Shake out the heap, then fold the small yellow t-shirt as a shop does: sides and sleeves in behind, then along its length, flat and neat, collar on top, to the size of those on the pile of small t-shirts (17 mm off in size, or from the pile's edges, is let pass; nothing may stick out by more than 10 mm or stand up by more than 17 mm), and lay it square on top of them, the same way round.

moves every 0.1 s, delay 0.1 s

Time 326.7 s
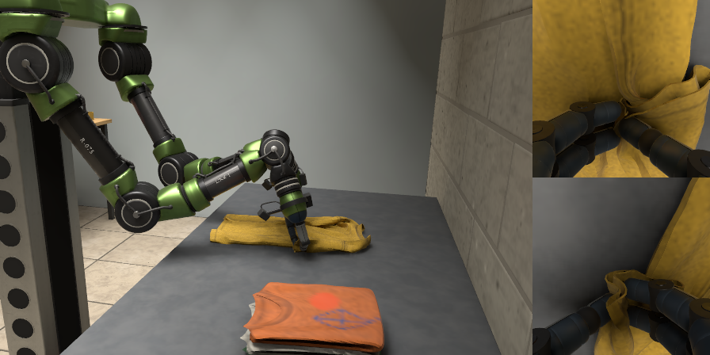C515 R522611508522595522474484595000t500492642i512508644m488508644e424585501 L522611548521598495537497593000t500506643i512491645m488493645e433582577

Rt500502500i500498500m500498500 Lm500504499
Ri500498500m500498500
Rt500502500 Lt500496498
Rt500503499i500497499m500497499 Li500505499
hold
Rt500504498i500497499m500497499
Lt500495498m500505498
R500498500t500503499m500497499 L499496500
R500496499 L500493501499501499500
R501493499500499499500 L501487502499502498500
R501491498500498498500 L502483503498503498500
R502489497500497498500t500504499 L503479505498504498500
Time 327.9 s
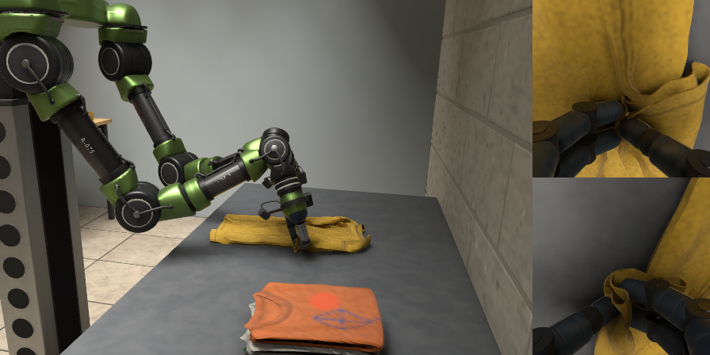C515 R522611508523595522474484595000t500493643i512507644m488507645e424585501 L522609548521598494537498593000t500506643i512492646m488493645e433582577

R502488496500496498500 L504476507497504497500
R503487494501495497500i500497499m500496499 L506475511497506497500
R504487493500494497500i500496499 L507474514497508497500
R505488490500493497500 L509475517497509498500
R505488488500493497500t500504498 L510476519497510498500
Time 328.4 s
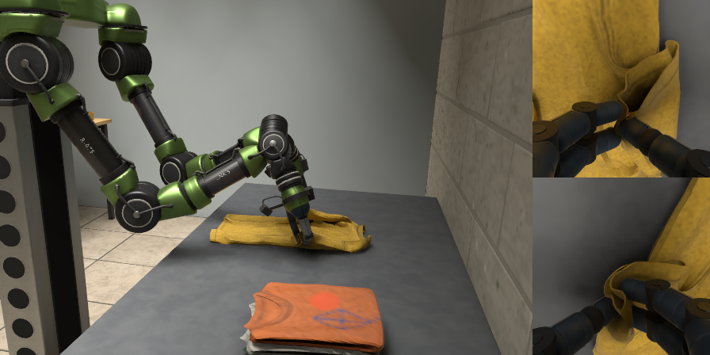C515 R523606506524594524468484594000t500494643i512507645m488507645e425585500 L525600551524596489544500590000t500506643i512492646m488494645e434582579

R505489487500493497500i500496499m500495499 L511480522497510498500
R505489487500493497500 L512483523497510498500
R506490486500493497500 L513489524497510498500
R507491487500492497500t500505498 L514493523497510498500
R507493487499492497500i500496498 L514496523497510499500
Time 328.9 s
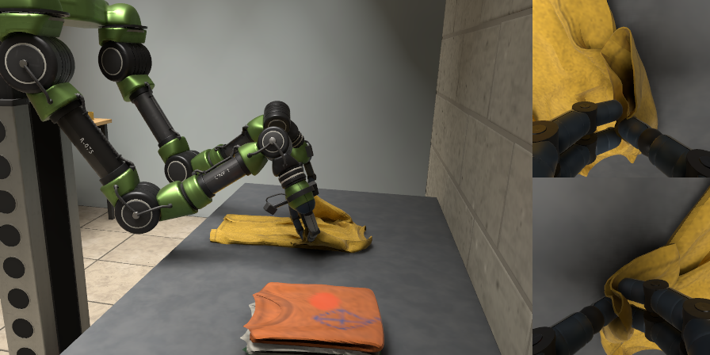C515 R526602502525593526459486590000t500493643i512506645m488506646e426584497 L529593559524595482555502583000t500506643i512492646m488494645e437582584

R508494487499492497500 L514498523497509499500
R508494486499492497500 L515498524497509499500
R509494486500492497500m500495498 L516499525497509499500
R509495486500492497500 L516499524497509499500
R508496488500493497500 L515499522497508498500
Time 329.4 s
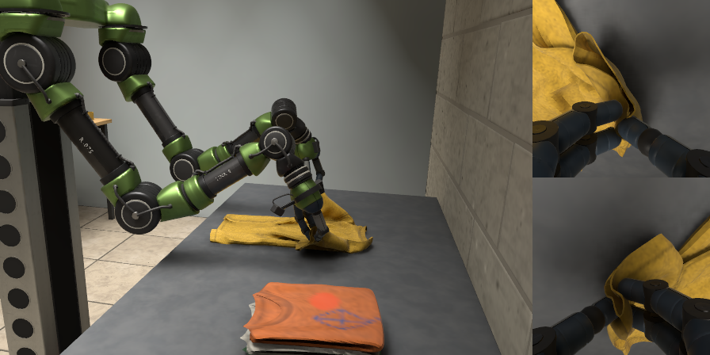C515 R529600496526592528449488585000t500494643i512506645m488506646e428583495 L535592568522594475566505575000t500506643i512492646m488494645e439582589

R507497490499494498500 L512499518498506499500
R505498493499496498500 L509499514498505499500
hold
R501499498500499499500 L502500505
hold
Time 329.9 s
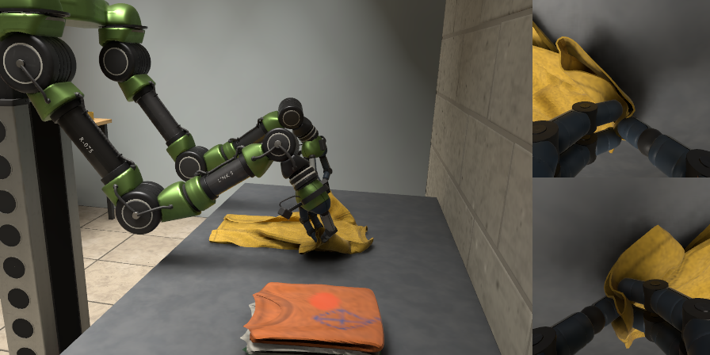C515 R532599493526592529442490581000t500494643i512506645m488506646e429583493 L540592574521593470572506569000t500506643i512492646m488494645e442581593

hold
hold
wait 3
R500499499500499500500 L501499502
R502500497 L503500503500501500500
R504500494501498500500 L506501506499502500500
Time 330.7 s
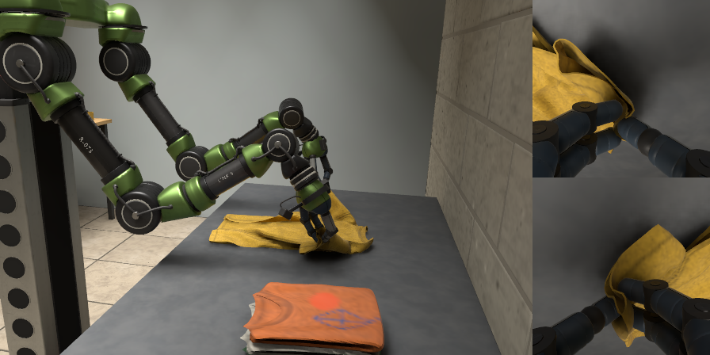C515 R532599493526592530442490581000t500494643i512506645m488506646e429582492 L541592575521593470572506569000t500506643i512492646m488494645e442581594

R506500492501498500500 L508502509
R508500490502497500500 L510503512498503500500
R510501490502497499500 L512504513498503500500
R510502489502497499500 L513506513497504500500
R510502488501497499500 L513507513497504500500
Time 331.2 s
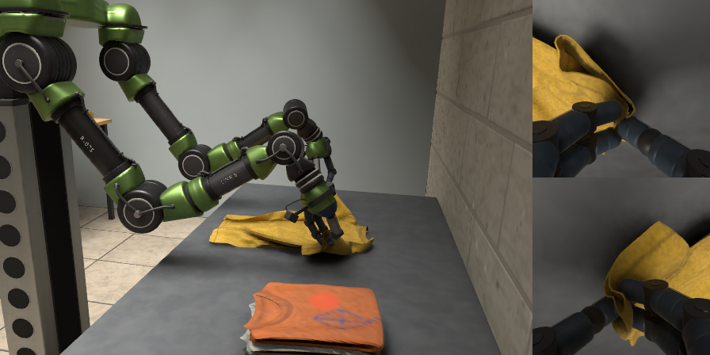C515 R535599490525591532439489579000t500494643i512506645m488506646e431581491 L544594578519593468574508567000t500506643i512492646m488494645e444580596

R510502488502497499500 L512508514497504500500
R510503489502496499500 L511508513497503499500
R509504489 L511509513497503499500
R508505489503497499500 L511510512497503500500
R508506489503497499500 L511511512497503500500
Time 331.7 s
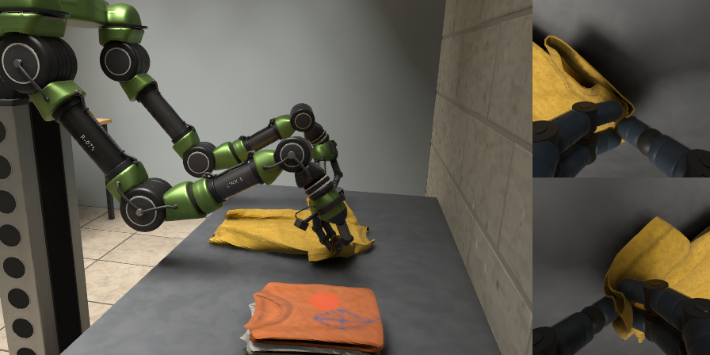C515 R539601485524590535436488576000t500494643i512506645m488506646e434579488 L549597583518591463577510562000t500506643i512492646m488494645e446578599

R508508489503498500500 L510513512497503500500
R507509490503498500500 L508513511497502500500
R505508491503498500500 L507512509497502500500
R504507493 L505510507
R503505494 L504507505
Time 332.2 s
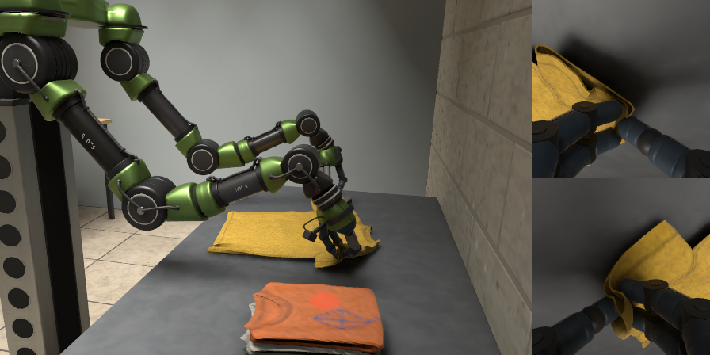C515 R542604481523589540433485573000t500494643i512506645m488506646e436577485 L553602587516590459580513559000t500506643i512492646m488494645e448577602

R501503497501499499500 L502504504
hold
hold
R499499500500500500500
hold
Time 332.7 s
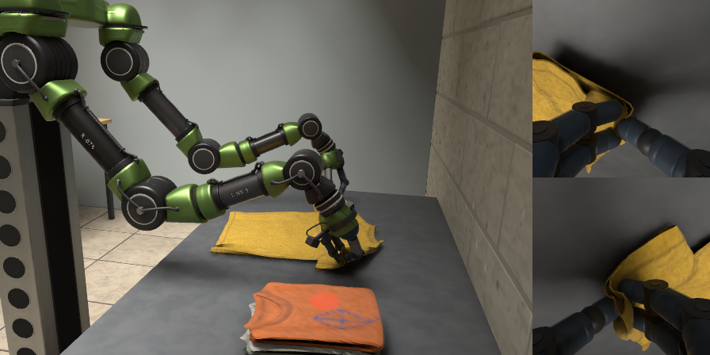C515 R543606480523588541432484572000t500494643i512506645m488506646e436577484 L555604589515589458580514558000t500506643i512492646m488494645e449577603

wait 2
R499500500 L499496498
R499502500 L498492496501499500500
R499504499 L498487493502497500500
R499505499 L497483490504496499500
R499505498 L497480486505494499500
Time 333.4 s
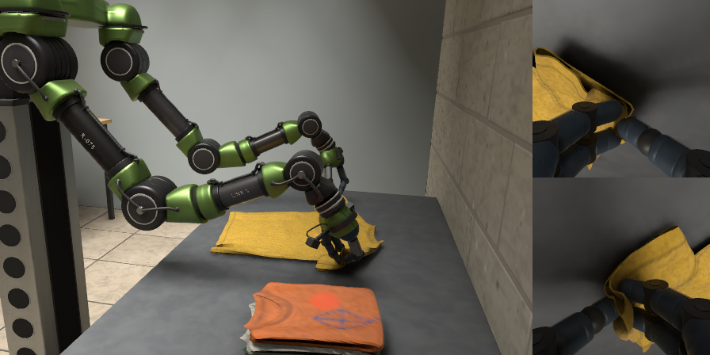C515 R543607480523588541432484572000t500494643i512506645m488506646e436577484 L554601587517590460579513560000t500506643i512492646m488494645e449576602

R499505499 L497478483505494498500
R499504499 L497478480505494499500
R499503499 L497479477505494498500
R499502499 L497481475505494498500
L497482473504494498500
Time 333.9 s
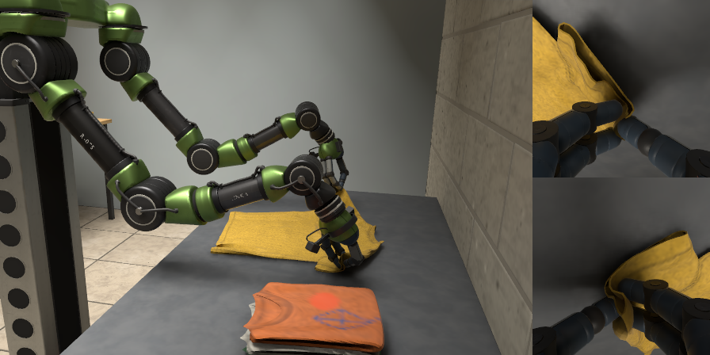C515 R543608479523588541432484572000t500494643i512506645m488506646e436577484 L554594580521592467574507567000t500506643i512492646m488494645e450576597

R499501500 L498483472504494498500
L498486472504494499500
L498488471504494499500
L498491470504493498500
L498493470504493498500
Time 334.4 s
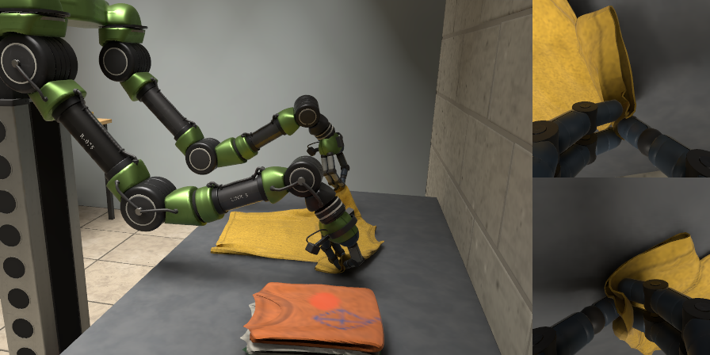C515 R543609479523588541432484572000t500494643i512506645m488506646e436577484 L553589570525593474569502573000t500506643i512492646m488494645e451574590

L497494469504492498500
L497494469504492498500
L497495469504492498500
L498497469504493498500
L498499469504493498500
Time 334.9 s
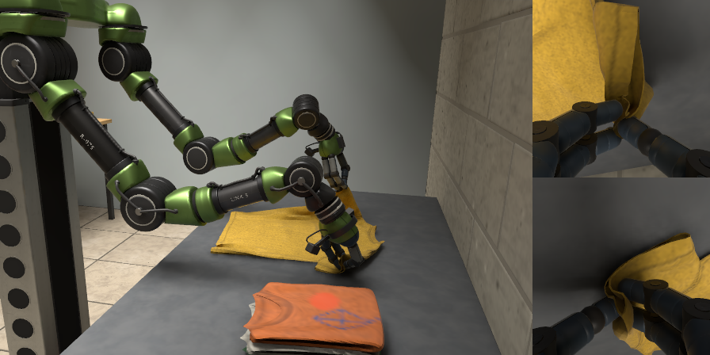C515 R543609479523588541432484572000t500494643i512506645m488506646e435577484 L553587558530594482561496579000t500506643i512492646m488494645e451571582

L498502469503494498500
L497504470503494498500
L497507470503494498500
L497508470502494498500
L497509471502495498500
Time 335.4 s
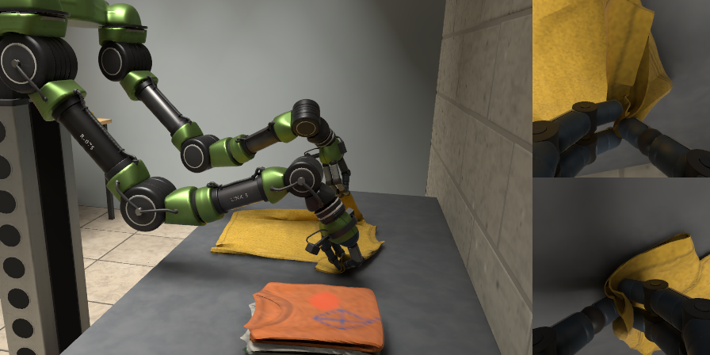C515 R543609479523588541432484572000t500494643i512506645m488506646e435577484 L552588546534593489554491584000t500506643i512492646m488494645e451568574

L498510472502495498500
L498511473502495498500
L498512473502496499500
L498515474502496499500
L498516474501496499500
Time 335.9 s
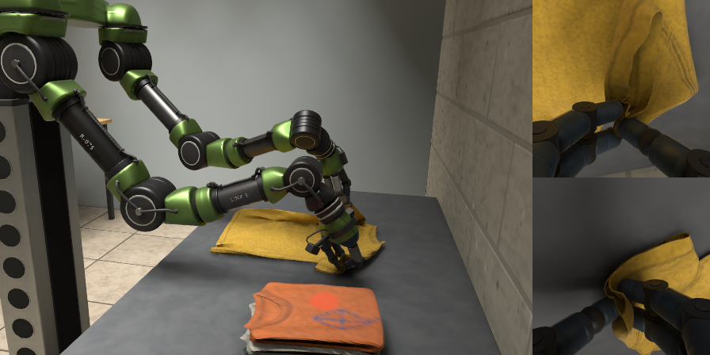C515 R543609479523588541432484572000t500494643i512506645m488506646e435577484 L552593535536593494548487587000t500506643i512492646m488494645e451564567

L498518476501496499500
L498520477501497499500
L498521479501497499500
L498522482501497499500
L498521484500496499500
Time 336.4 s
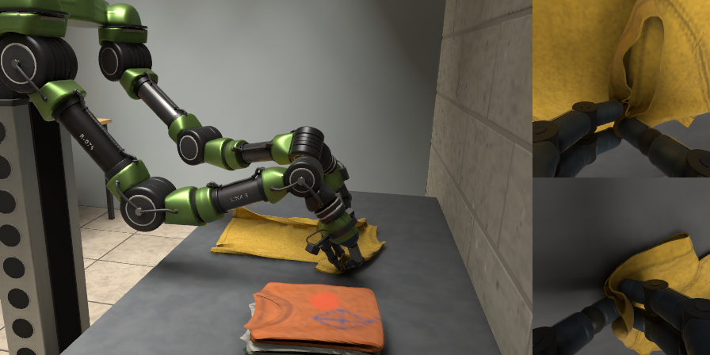C515 R543609479523588541432484572000t500494643i512506645m488506646e435577484 L552601526537593497543485589000t500506643i512492646m488494645e451560561

L498520488
L498517491500497500500
L498513494
hold
L498503499
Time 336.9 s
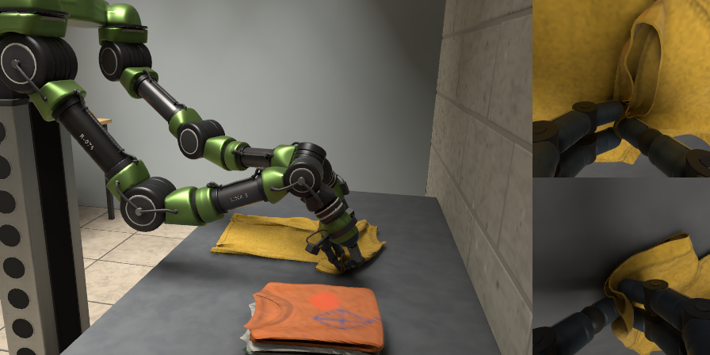C515 R543609479523588541432484572000t500494643i512506645m488506646e435577484 L551608521538593499540484591000t500506643i512492646m488494645e453554557

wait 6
L499499502
hold
hold
hold
L498499501499500500500t500496498m500504499
L498500499497501500500t500501500i500499499m500499500
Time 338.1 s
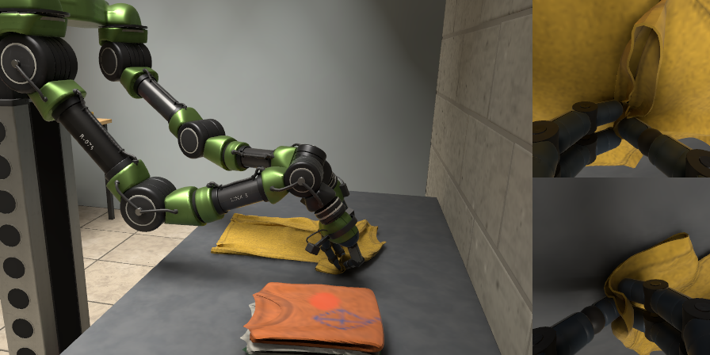C515 R543609479523588541432484572000t500494643i512506645m488506646e435577484 L551609521538593499540484591000t500506643i512492646m488494645e453554556

L497501497496501500500t500507502i500495501m500494501
L497501496495502500500t500508502i500494501m500493501
L497501495496502500500t500511502i500491501m500490501
L497501495496502500500t500506501i500495501m500495501
L496501495496502500500t500508500i500492500m500492500
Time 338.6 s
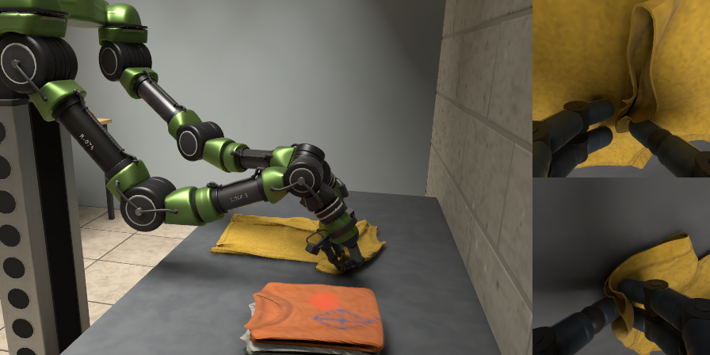C515 R543609479523588541432484572000t500494643i512506645m488506646e435577484 L551609519538593494541489590014t500516645i512485646m488485646e452556557

L496501495495502500500t500504500i500496500m500496500
L496502495495502500500t500507500i500493500m500492500
L497501495495502500500
Li500496500
L498500499
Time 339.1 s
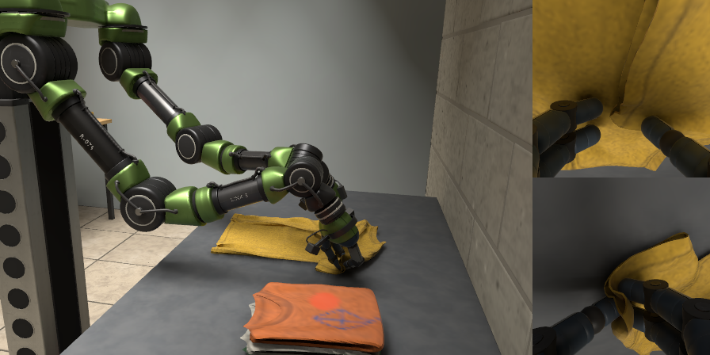C515 R543609479523588541432484572000t500494643i512506645m488506646e435577484 L550610516537592488544494590031t500525646i512477647m488476646e451558558

hold
hold
L498493501500501501500
L498487502500502501500t500501500i500499500
L499477504500504501500
L500471506500506502500i500499500m500499500
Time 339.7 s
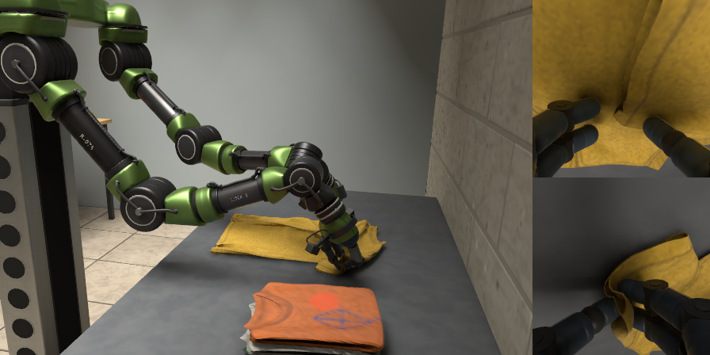C515 R543609479523588542432484572000t500494643i512506645m488506646e435577484 L549609516536592486545496589033t500526646i512476647m488475647e451559559

L500468510501508502500
L499468514502510503500t500501500i500499500m500499500
L496471521504512503500
L492473528504513503500t500501500i500499500m500499500
L487477536505513503500
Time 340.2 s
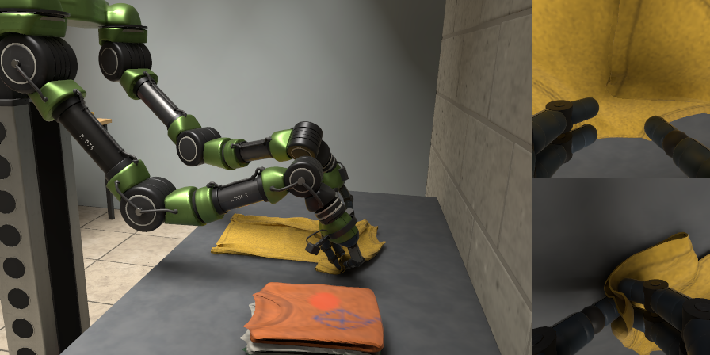C515 R543609479523588542432484572000t500494643i512506645m488506646e435577484 L549598520532593485554495584036t500527646i512474647m488474647e451561562

L483478542505513503500t500501500i500499500m500499500
L479481547505513502500
L477482549505513502500t500501500i500499500m500499500
L475485549505513503500i500499500
L473487547506514503500t500501500i500499500m500499500
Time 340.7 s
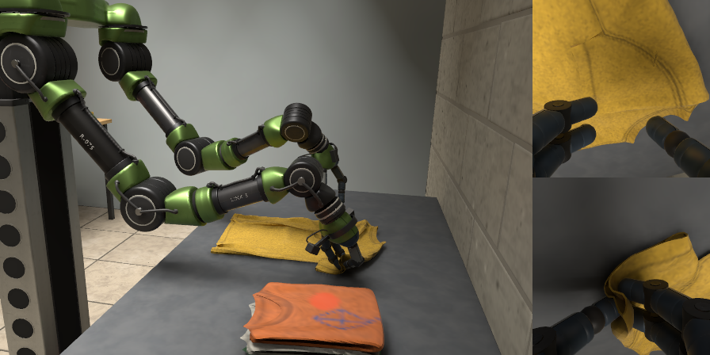C515 R543609479523588542432484572000t500494643i512506645m488506646e435577484 L543590535526595485568492573038t500528646i512473647m488473647e447570570

L472489543506514503500
R499499501 L471491540506515503500
L470492535506516503500
L469493533507517504500
L467494531507517504500
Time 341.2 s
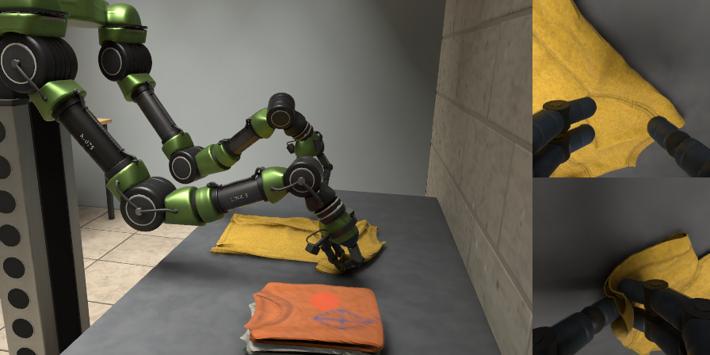C515 R543609479523588542432484572000t500494643i512506645m488506646e436577484 L533586552520597488581490557039t500529646i512473647m488473647e440579579

L465495530508517504500
L462495529507518504500
L460495527507518504500
L461496525507517504500
L464498521506515503500
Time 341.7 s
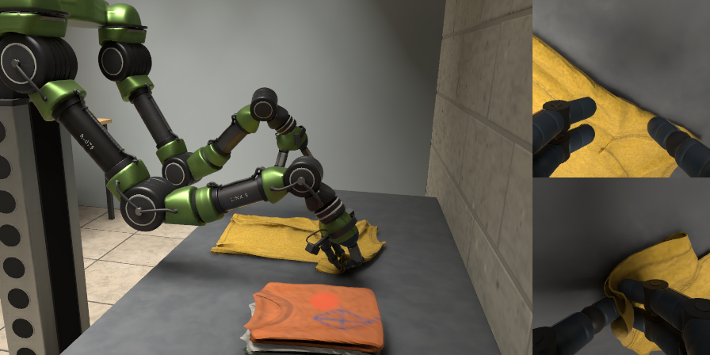C515 R543609479523588542432484572000t500494643i512506645m488506646e435577484 L519584563513599494593490536039t500529646i512473647m488473647e433585586

L470499516505512503500
L477499512504509502500
L485499508
hold
hold
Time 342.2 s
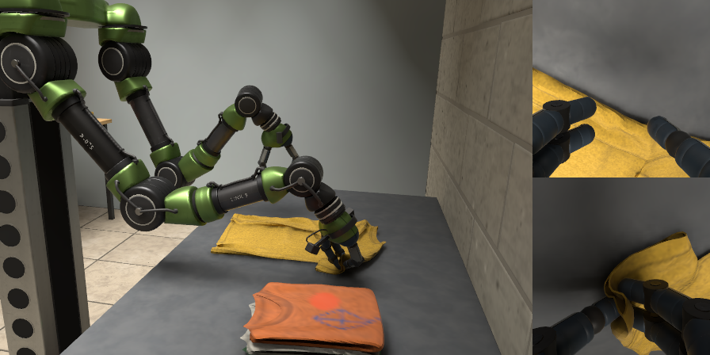C515 R543609479523588541432484572000t500494643i512506645m488506646e436577484 L508583570509600499598491519039t500529646i512473647m488473647e427589589

hold
hold
hold
L499499500
hold
L499499499
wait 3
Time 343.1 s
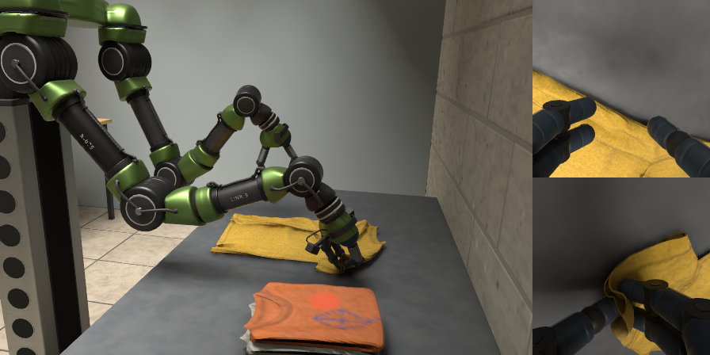C515 R543609479523588541432484572000t500494643i512506645m488506646e436577484 L507583570509600499598491519039t500529646i512473647m488473647e427589589

R499496501 L497500501499499500500
R499492502500501500500 L495500501499497499500
R500487504499502500500 L491500503498493499500
R500483506499503501500 L487500503497490498500
R501479509498503501500 L484500504495487498500
R501477511498504501500 L482501504495485497500
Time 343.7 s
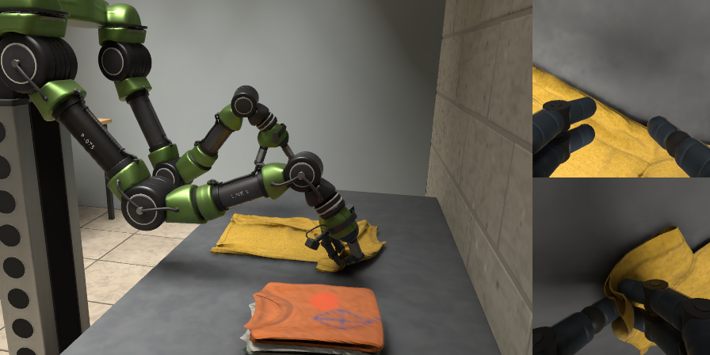C515 R544606480523588541434484573000t500494643i512506645m488506646e436577484 L505584570510599498596491525039t500529646i512473647m488473647e425590590

R501476513497504500500 L482501505494484497500
R501476515497505500500 L482501504494484497500
R501476519496506500500 L482501504494485498500
R502476522496506499500 L482501503494485498500
R502477525496506499500 L482502503494486499500
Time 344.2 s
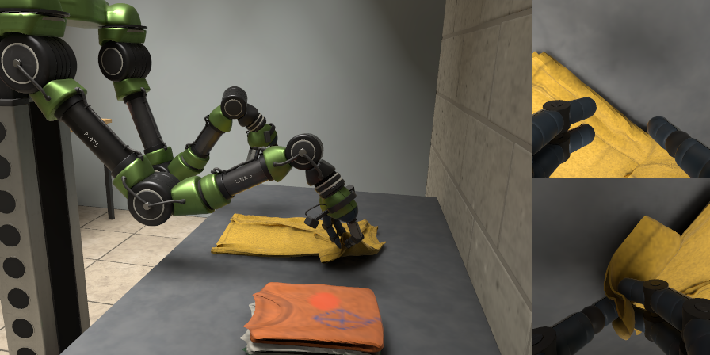C515 R544598485525590536438486577000t500494643i512506645m488506646e439575487 L499584572515599492589490545039t500529646i512473647m488473647e419592591

R502478527496506499500 L483503502493486498500
R501480530496507499500 L483503501493486498500
R501484531495507499500 L484503501493485498500
R501488531495507499500 L485503500494486498500
R501492531495506499500 L485503500494486499500
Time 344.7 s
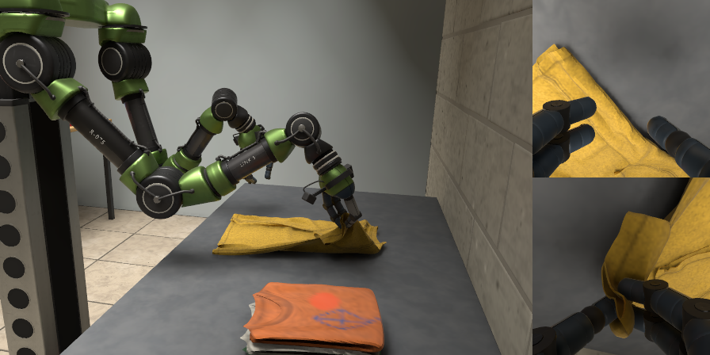C515 R545590495529591528445492583000t500494643i512506645m488506646e441573494 L493585572519597487578493562039t500529646i512473647m488473647e413594593

R502495531495506499500 L485504500494487499500
R502498532495506499500 L485504499494488500500
R502500532495507500500 L485505498494488500500
R502502533495507500500 L486505497495489500500
R502503533495507500500 L486506497495489500500
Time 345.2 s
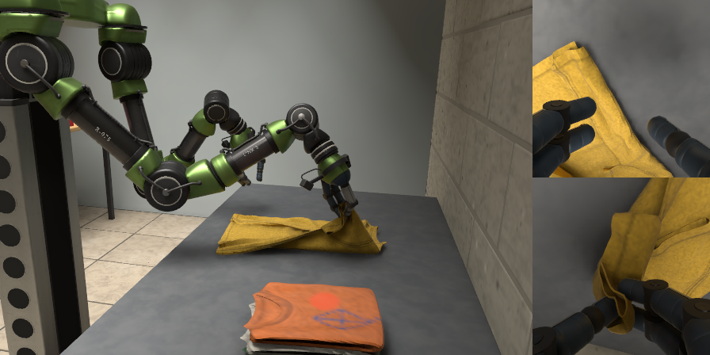C515 R547588507532593519452498588000t500494643i512506645m488506646e442572502 L487587572523596483566497575039t500529646i512473647m488473647e408595594

R501504533495507499500 L487506497495489500500
R501504532495507499500 L488506496495489500500
R501506531495506499500 L490506496495490500500
R502508530495505499500 L491506496496491500500
R502510530495505499500 L492506496496493500500
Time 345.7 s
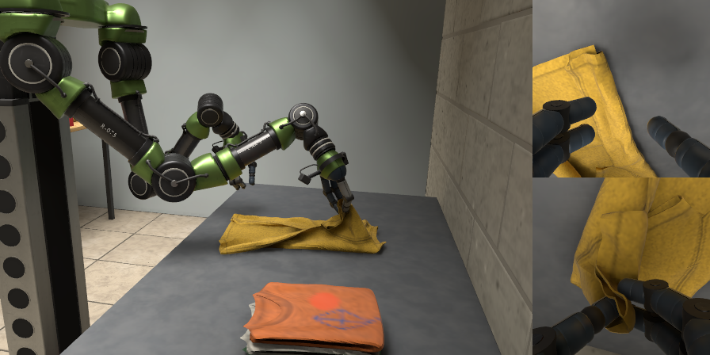C515 R548590519534594510461504592000t500494643i512506645m488506646e443569510 L483589570526594480554503584039t500529646i512473647m488473647e404596596

R501513529496505498500 L493506496497494500500
R501515528496505498500 L494506496497495500500
R501517527496504498500 L494506495498495500500
R501519526496504498500 L495506495498496500500
R501520525496503499500 L496506495498496499500
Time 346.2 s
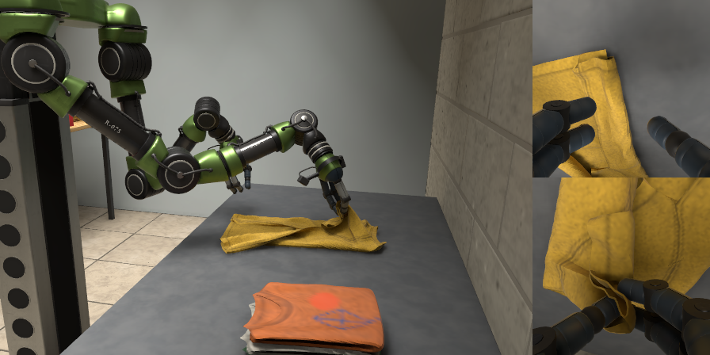C515 R549595531536593502467511594000t500494643i512506645m488506646e444566518 L481592569528593478547507588039t500529646i512473647m488473647e401597597

R500520524497503499500 L496505496
R501519521 L496505496
R500517518498501499500 L497504496
R500515514499501500500 L497503496
R500511510
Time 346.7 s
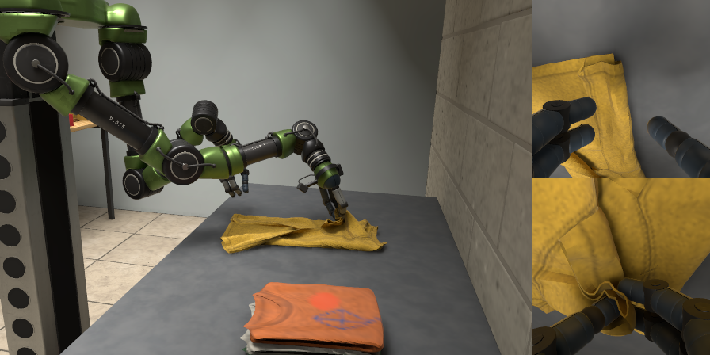C515 R550604540537593496471515594000t500494643i512506645m488506646e445562524 L479594567529593478544508590039t500529646i512473647m488473647e399597598

R500506507
hold
hold
hold
hold
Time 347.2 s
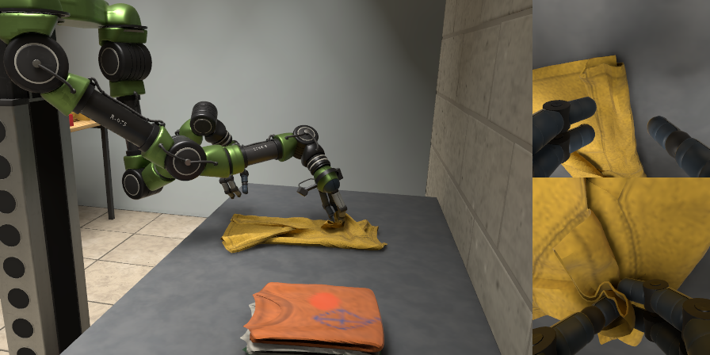C515 R550606542537593496471515595000t500494643i512506645m488506646e445561525 L479595567529593477544508589039t500529646i512473647m488473647e399597598

hold
R499499499
R499499498
hold
R499500498
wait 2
R499499500
R499500502502499500500
R499500504504498500500
R499500506505498499500i500496499
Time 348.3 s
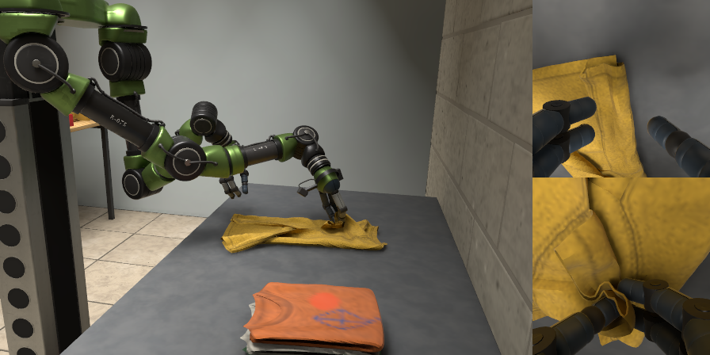C515 R550607542537593497471514595000t500494643i512506645m488506646e445561525 L479595567529593477544508589039t500529646i512473647m488473647e399597598

R498500507506497499500t500502499i500498499m500497498
R498500507506497499500t500496502i500503501m500504500
R498500507507497500500t500492502i500507501m500507500
R498500506506498500500t500491502i500507501m500507501
R497500506506498500500t500491501i500508501m500508501
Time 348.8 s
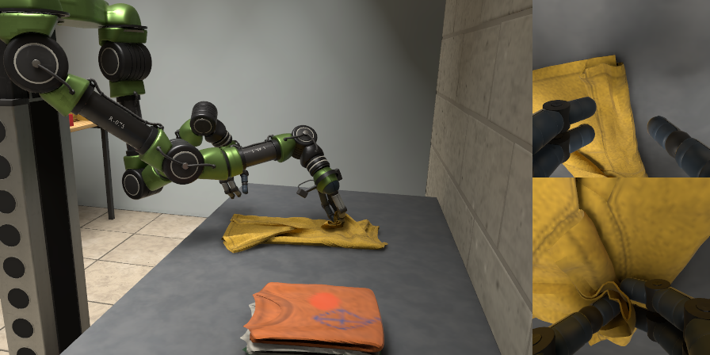C515 R550607545537593505468508594001t500491644i512509646m488509646e444563524 L479595567529593477544508589039t500529646i512473647m488473647e399597598

R497500506506498499500t500495501
R497500507506498499500t500495500i500506500m500506500
R497500508506498499500t500496500
R498498510505498500500t500494500i500506500m500506500
R498498511505498500500t500496500i500504500m500504500
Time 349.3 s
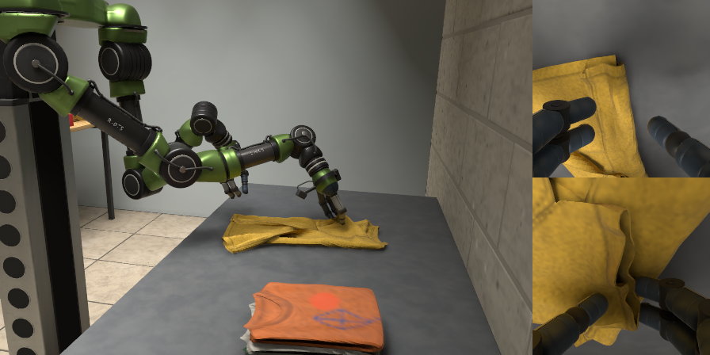C515 R549607548538592513465501594020t500481645i512518646m488518646e443565523 L479595567529593477544508589039t500529646i512473647m488473647e399597598

R497498511505498500500t500495500i500506500m500506500
R497498510505498500500i500504500
R497497509504498500500t500496500i500504500m500504500
R497495507503498500500t500497500i500503500m500503500
R497491505
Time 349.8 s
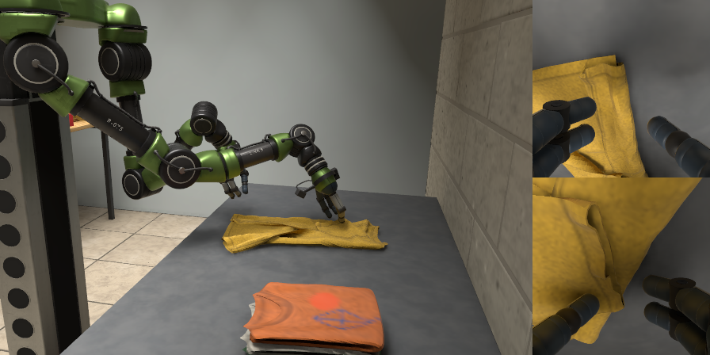C515 R549607552537591520463495593034t500474646i512525647m488525647e442565523 L479595567529593477544508589039t500529646i512473647m488473647e399597598

R497488504
R497485503t500499500i500501500m500501500
R497483502
R498484501
R498487501
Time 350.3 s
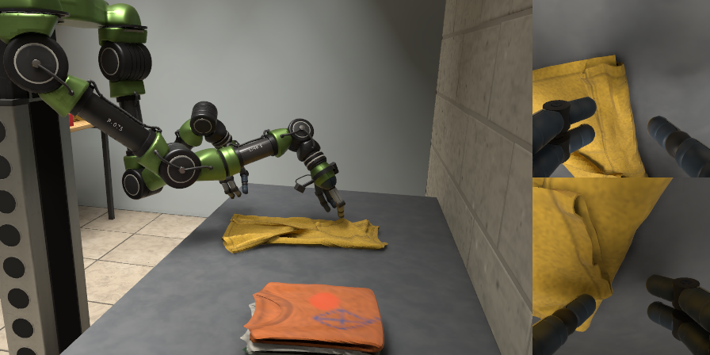C515 R548603554537590522462494592039t500472646i512527647m488527647e442565523 L479595567529593477544508589039t500529646i512473647m488473647e399597598

hold
hold
hold
hold
R497494496
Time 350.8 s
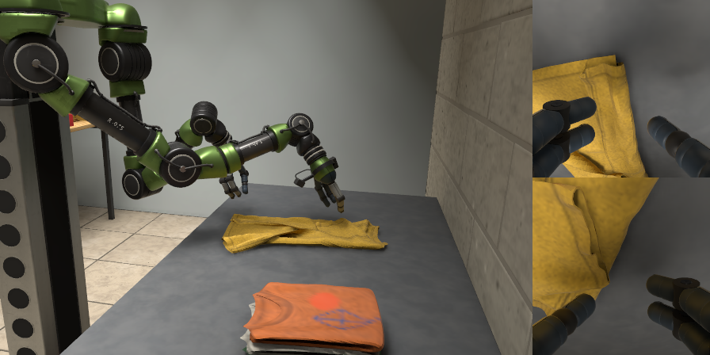C515 R548600555537590522462493592039t500471646i512527647m488527647e443565524 L479595567529593477544508589039t500529646i512473647m488473647e399597598

R494490492
R489483486499499501500
R485478481498498501500
R480474476497497502500
R476472472497497502500
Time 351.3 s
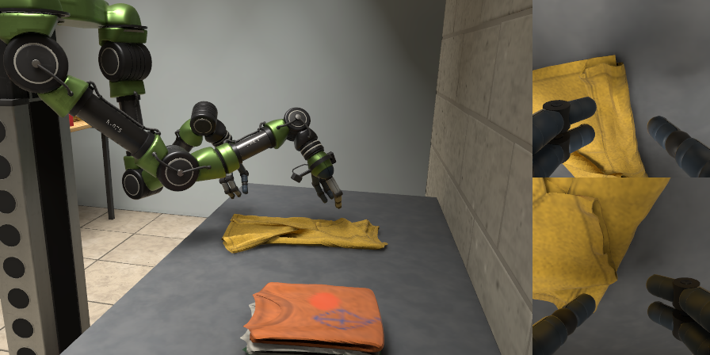C515 R544595551536591521461494592039t500471646i512527647m488527647e442567522 L479595567529593477544508589039t500529646i512473647m488473647e399597598

R473476470497497502500
R471483469497497503500
R469490469497497503500
R467495468497497503500
R465498468497497503500
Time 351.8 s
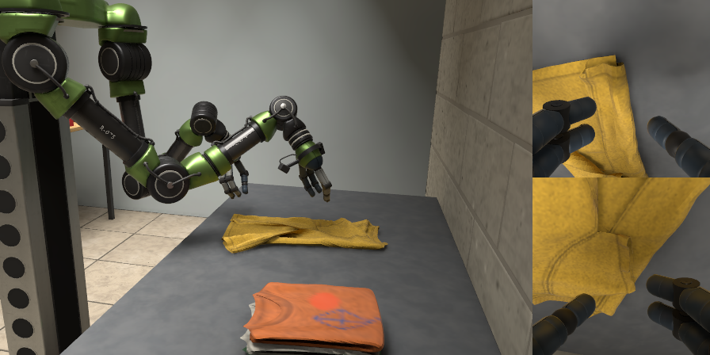C515 R534587539532593519457497590039t500471646i512528647m488527647e437573517 L479595567529593477544508589039t500529646i512473647m488473647e399597598

R463499468498496503500
R461499468498496503500
R460499468498496503500
R458499469498496503500
R458499470497497503500
